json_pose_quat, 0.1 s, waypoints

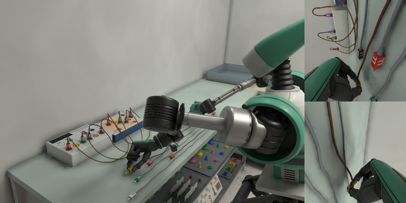R 528 -394 835, 3 -81 -58, 100 4 0, 1, tips 15 35 124, 16 58 126, 6 44 69, -10 40 60, -21 40 54. L 508 269 833, -2 81 -58, -100 -3 -1, 2, tips 15 -35 124, 16 -60 125, 6 -44 68, -10 -40 61, -21 -40 55. Base. Camera -40 919 1419, 54 -77 -34, -82 -58 2
{"right": {"position": [0.528, -0.394, 0.835], "rotation": [0.330, 0.617, 0.640, -0.316], "gripper": 0.001, "thumb": [0.015, 0.035, 0.124], "index": [0.016, 0.058, 0.126], "middle": [0.006, 0.044, 0.069], "ring": [-0.010, 0.040, 0.060], "little": [-0.021, 0.040, 0.054]}, "left": {"position": [0.508, 0.269, 0.833], "rotation": [0.322, -0.640, 0.617, 0.325], "gripper": 0.002, "thumb": [0.015, -0.035, 0.124], "index": [0.016, -0.060, 0.125], "middle": [0.006, -0.044, 0.068], "ring": [-0.010, -0.040, 0.061], "little": [-0.021, -0.040, 0.055]}, "base": [0.000, 0.000, 0.000]}

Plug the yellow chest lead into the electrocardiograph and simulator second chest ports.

{"right": {"position": [0.531, -0.385, 0.855], "rotation": [0.301, 0.633, 0.651, -0.292], "gripper": 0.000, "thumb": [0.016, 0.047, 0.120], "index": [0.018, 0.047, 0.122], "middle": [0.006, 0.044, 0.067], "ring": [-0.010, 0.040, 0.059], "little": [-0.021, 0.041, 0.054]}, "left": {"position": [0.508, 0.271, 0.854], "rotation": [0.295, -0.654, 0.630, 0.298], "gripper": 0.000, "thumb": [0.016, -0.040, 0.123], "index": [0.017, -0.055, 0.124], "middle": [0.006, -0.044, 0.067], "ring": [-0.010, -0.040, 0.060], "little": [-0.021, -0.041, 0.054]}, "base": [0.000, 0.000, -0.001]}
